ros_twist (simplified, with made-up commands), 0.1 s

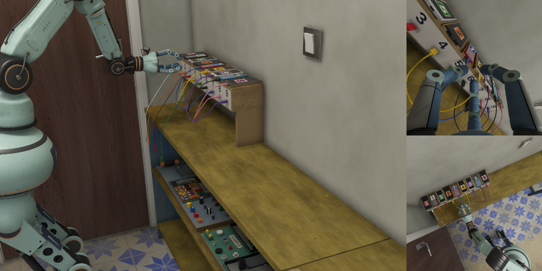R 620 157 1034, 99 -9 -11, -3 -88 48, 25, tips 0 -20 147, 18 10 147, -18 10 146. Base. Camera -34 -1595 1460, 37 85 -37, 91 -41 -5

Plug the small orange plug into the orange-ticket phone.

twist: {linear: {x: -0.164, y: 0.041, z: -0.030}, angular: {x: 0.03, y: 0.47, z: 0.44}}
gripper: {position: 0.025}
thumb: {thumb_x: 0.000, thumb_y: 0.000, thumb_z: 0.000}
index: {index_x: 0.000, index_y: 0.000, index_z: 0.000}
middle: {middle_x: 0.000, middle_y: 0.000, middle_z: 0.000}
cmd_vel: {linear: {x: 0.000, y: 0.000}, angular: {z: 0.00}}
